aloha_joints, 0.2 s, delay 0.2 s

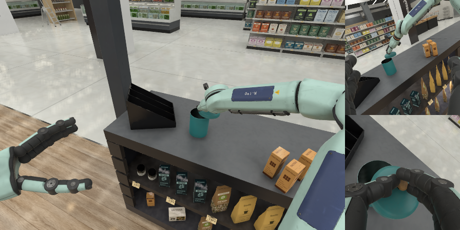R joints 56 20 60 112 88 -51 -12, 694 -454 213, 72 -37 -58, -19 -92 34, 1, tips 0 -15 175, 15 -2 174, -15 18 179. L joints 7 -3 -6 131 43 91 -81, 425 96 349, 19 -98 -7, -96 -17 -24, 152, tips 0 92 177, 15 -91 178, -15 -91 178. Torso joints 502. Camera 53 -29 685, 76 -27 -58, -34 -94 0
[0.128, -0.057, -0.100, 2.285, 0.752, 1.589, -1.405, 1.00, 0.000, 0.092, 0.177, 0.015, -0.091, 0.178, -0.015, -0.091, 0.178, 0.982, 0.353, 1.039, 1.959, 1.529, -0.889, -0.201, 0.00, 0.000, -0.015, 0.175, 0.015, -0.002, 0.174, -0.015, 0.018, 0.179, 0.502]

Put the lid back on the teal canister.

[0.128, -0.055, -0.100, 2.283, 0.751, 1.590, -1.406, 1.00, 0.000, 0.092, 0.177, 0.015, -0.091, 0.178, -0.015, -0.091, 0.178, 0.946, 0.380, 1.025, 1.943, 1.521, -0.925, -0.177, 0.00, 0.000, -0.002, 0.170, 0.015, -0.005, 0.173, -0.015, 0.000, 0.172, 0.502]
